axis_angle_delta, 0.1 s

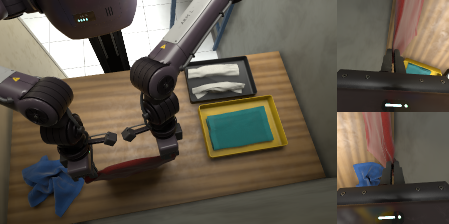R 592 -132 342, 37 -3 -93, 93 -7 37, 4. L 607 80 343, 37 -2 -93, -93 7 -37, 4. Base. Camera 701 29 1012, -30 14 -94, 32 95 3

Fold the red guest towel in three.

right position: 0.0 0.0 0.0; rotation: -0.54 -0.84 -0.02 0.1; gripper: 0.0
left position: 0.0 0.0 0.0; rotation: 0.65 -0.73 -0.19 0.2; gripper: 0.0
base: 0.0 0.0 0.0
